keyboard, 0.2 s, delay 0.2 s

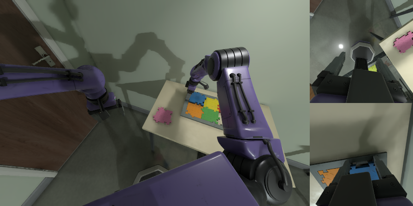R 264 604 549, -3 100 1, 39 0 92, 73. L -200 411 243, 0 100 0, 95 0 31, 94. Base. Camera 638, 0 79 61, 100 0 0

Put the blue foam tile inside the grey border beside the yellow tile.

R> f4 x10
